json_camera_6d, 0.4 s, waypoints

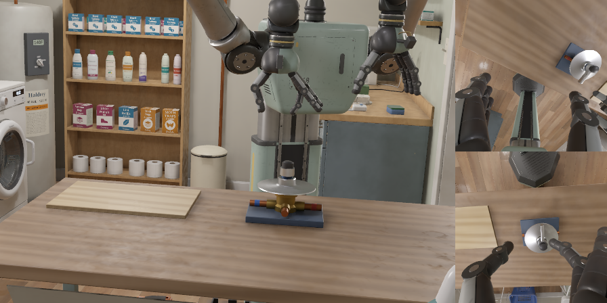R 122 -108 1659, -5 97 23, 99 7 -10, 60, tips 0 -39 144, 23 102 129, 0 38 147, -23 99 132. L 382 -154 1638, -4 97 23, -96 3 -27, 126, tips 0 76 145, 23 -74 147, 0 -74 147, -23 -74 147. Base. Camera 1393, 4 -97 -22
{"right": {"position": [0.122, -0.108, 1.659], "rotation": [0.113, -0.224, 0.968, 0.992, 0.073, -0.099], "gripper": 0.060, "thumb": [0.000, -0.039, 0.144], "index": [0.023, 0.102, 0.129], "middle": [0.000, 0.038, 0.147], "ring": [-0.023, 0.099, 0.132]}, "left": {"position": [0.382, -0.154, 1.638], "rotation": [0.268, 0.229, -0.936, -0.963, 0.025, -0.270], "gripper": 0.126, "thumb": [0.000, 0.076, 0.145], "index": [0.023, -0.074, 0.147], "middle": [0.000, -0.074, 0.147], "ring": [-0.023, -0.074, 0.147]}, "base": [0.000, 0.000, 0.000]}

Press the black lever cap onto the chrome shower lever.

{"right": {"position": [0.123, -0.110, 1.659], "rotation": [0.113, -0.224, 0.968, 0.992, 0.072, -0.099], "gripper": 0.060, "thumb": [0.000, -0.039, 0.144], "index": [0.023, 0.102, 0.129], "middle": [0.000, 0.038, 0.147], "ring": [-0.023, 0.103, 0.129]}, "left": {"position": [0.382, -0.155, 1.638], "rotation": [0.268, 0.228, -0.936, -0.963, 0.025, -0.270], "gripper": 0.126, "thumb": [0.000, 0.076, 0.145], "index": [0.023, -0.074, 0.147], "middle": [0.000, -0.074, 0.147], "ring": [-0.023, -0.074, 0.147]}, "base": [0.000, 0.000, 0.000]}
